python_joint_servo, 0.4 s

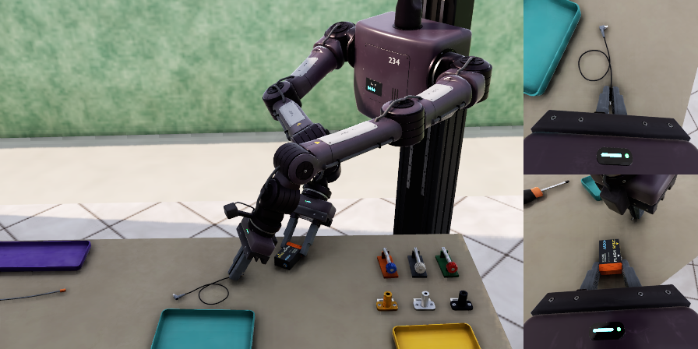R joints 70 -4 -78 66 -39 -52 102, 636 193 19, 72 26 -64, 34 -94 0, 39. L joints 89 11 -95 23 -56 10 82, 794 175 19, 47 -22 -86, -41 -91 0, 5. Torso joints 584. Camera 1340 1027 850, -52 -69 -50, -79 62 -4
right.servo_j([1.221, -0.074, -1.366, 1.159, -0.677, -0.914, 1.788])
right.gripper.move(0.039)
left.servo_j([1.553, 0.188, -1.654, 0.397, -0.977, 0.173, 1.423])
left.gripper.move(0.005)
torso.move(0.584)

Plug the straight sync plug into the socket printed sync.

right.servo_j([1.220, -0.074, -1.365, 1.160, -0.678, -0.914, 1.788])
right.gripper.move(0.027)
left.servo_j([1.596, 0.284, -1.659, 0.523, -1.063, 0.360, 1.178])
left.gripper.move(0.000)
